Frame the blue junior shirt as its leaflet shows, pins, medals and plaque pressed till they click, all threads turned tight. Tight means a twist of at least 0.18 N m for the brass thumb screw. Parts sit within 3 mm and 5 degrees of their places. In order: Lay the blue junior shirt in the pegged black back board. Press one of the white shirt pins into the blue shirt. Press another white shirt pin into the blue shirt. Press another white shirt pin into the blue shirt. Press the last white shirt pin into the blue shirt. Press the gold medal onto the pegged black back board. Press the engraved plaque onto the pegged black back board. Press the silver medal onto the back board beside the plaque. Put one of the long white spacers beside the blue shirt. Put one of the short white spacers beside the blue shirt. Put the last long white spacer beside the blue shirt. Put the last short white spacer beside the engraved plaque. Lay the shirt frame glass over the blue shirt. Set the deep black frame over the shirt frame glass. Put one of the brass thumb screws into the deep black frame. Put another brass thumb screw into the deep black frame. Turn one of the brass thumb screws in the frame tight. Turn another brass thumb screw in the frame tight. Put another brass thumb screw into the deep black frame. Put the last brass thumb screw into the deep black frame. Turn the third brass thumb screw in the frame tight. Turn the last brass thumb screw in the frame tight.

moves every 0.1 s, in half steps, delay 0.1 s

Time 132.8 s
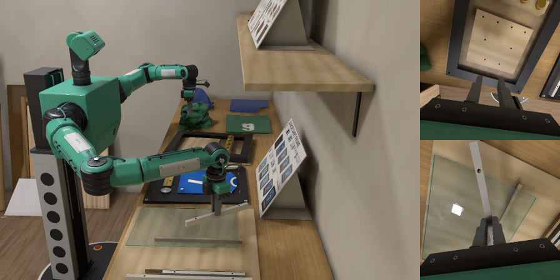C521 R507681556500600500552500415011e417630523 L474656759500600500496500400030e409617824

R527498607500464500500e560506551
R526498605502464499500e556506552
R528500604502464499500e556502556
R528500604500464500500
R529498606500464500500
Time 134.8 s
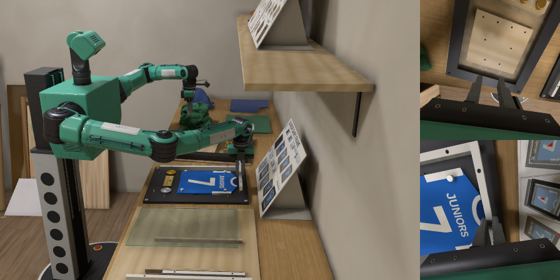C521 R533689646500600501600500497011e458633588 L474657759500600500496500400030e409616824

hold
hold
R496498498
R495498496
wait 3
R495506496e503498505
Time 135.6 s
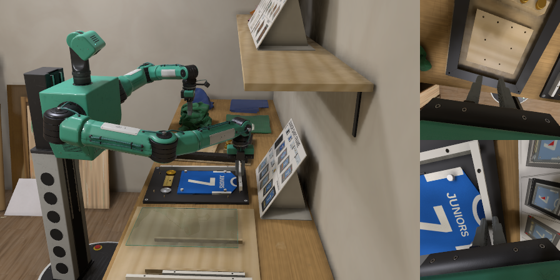C521 R532689646500600501600500497011e458633588 L474657759500600500496500400030e409616824

R494514494
R495516496
R497514499
R498514501
R498512501
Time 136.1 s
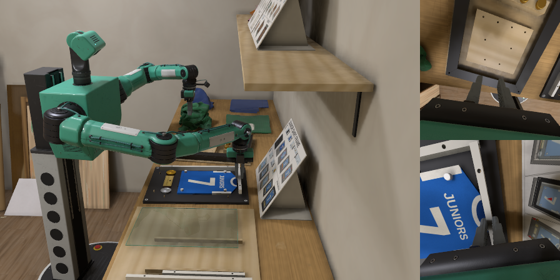C521 R532694645500600501600500497011e457635588 L474657759500600500496500400030e409616824

R497514499
R497514499
R497512499
R497510499
hold
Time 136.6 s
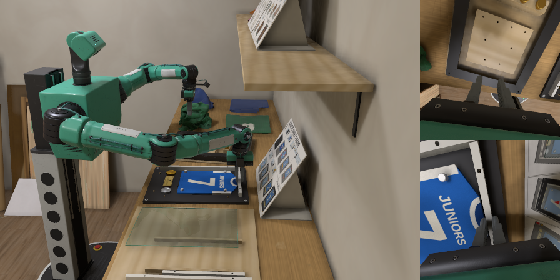C521 R532697646500600500600500497011e457637588 L474656759500600500496500400030e409616824

R497506499500500500500
hold
hold
R497502499
R497498499500500500513
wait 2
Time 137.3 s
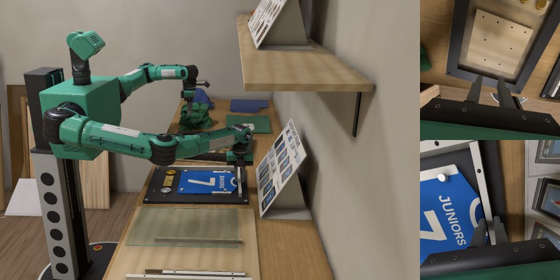C521 R532697646500600500600500497024e457637589 L474657759500600500496500400030e409616824

hold
R496494498
R496480498
R497462495500500500506
R492450481
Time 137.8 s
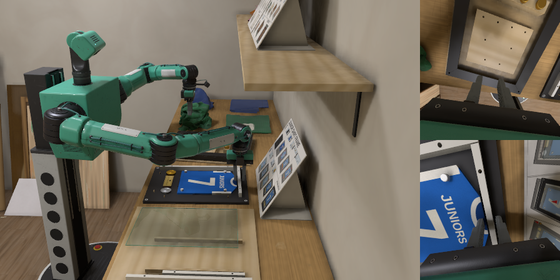C521 R532695646500600500600500497024e457636588 L474657759500600500496500400030e409616824

R487446466500504500500
R479462447500512500500e492480448
R474482431500518500500
R470494414500526500500
R465498403501530502500
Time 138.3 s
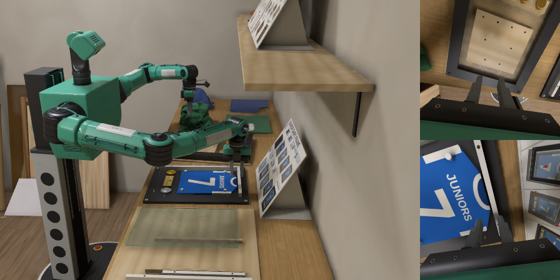C521 R527686630501600500599499484030e453632571 L474657759500600500496500400030e409616824

R463498397501532502500
R463498397500532500500e460502418
R464498399500534500500e455502422
R464498399500534500500e454502427
R464500399501532502500e453500433
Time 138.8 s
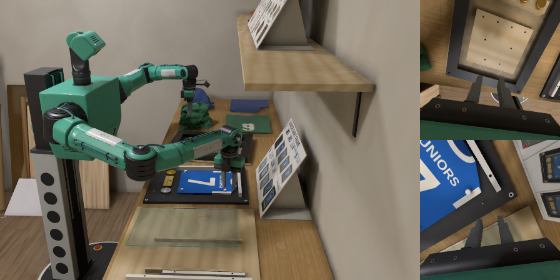C521 R518685602501600500589499454030e441633547 L474657759500600500496500400030e409617824

R464500399501532502500
R464498399500532500500
R464498399498532501500
R463498397498532501500
R464500399500532500500
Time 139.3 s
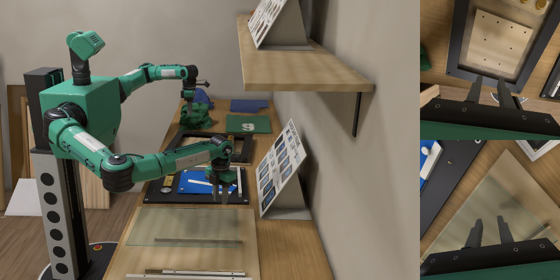C521 R508685575500600500571500430030e426633530 L474656759500600500496500400030e408617824

R464500399500532500500e446492454
R466498398500532500500
R466498398500534500500
R464500399500534500500
R464498399500532500500
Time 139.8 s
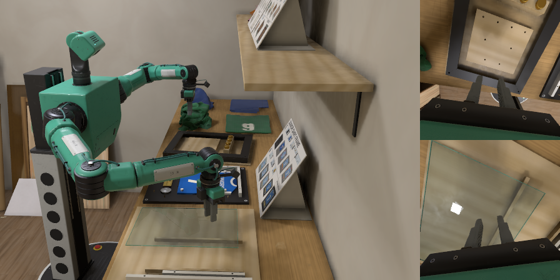C521 R500686550500600500549500413030e413632520 L474656759500600500496500400030e409617824

R464498399500532500500
R464500399498532501500e456488477
R464498399498532501500
R465496401500532500500
R465498401500532500500
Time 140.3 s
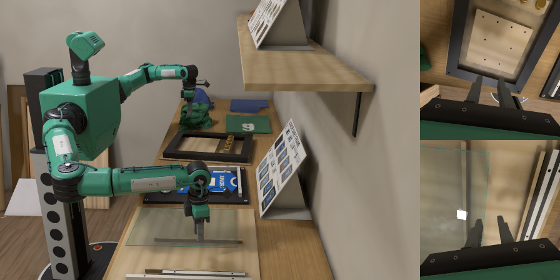C521 R491686522500600500520500402030e399630513 L474656759500600500496500400030e409617824

R467500407500530500500
R469504417500526500500
R475510433499518498500
R481514450497510499500
R488516467498506501500
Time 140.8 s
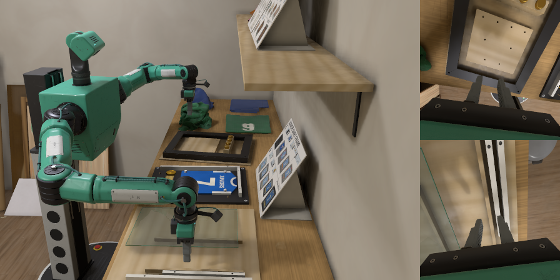C521 R483688499500600500497500400030e390630509 L474656759500600500496500400030e409617824

R493512483
R496506493
hold
hold
hold
hold
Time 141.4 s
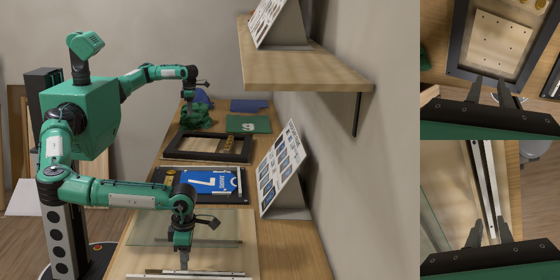C521 R483690496500600500496500400030e390631509 L474656759500600500496500400030e409617824

hold
R499498503
hold
R499498503
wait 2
R498484501
R496472501e502486499
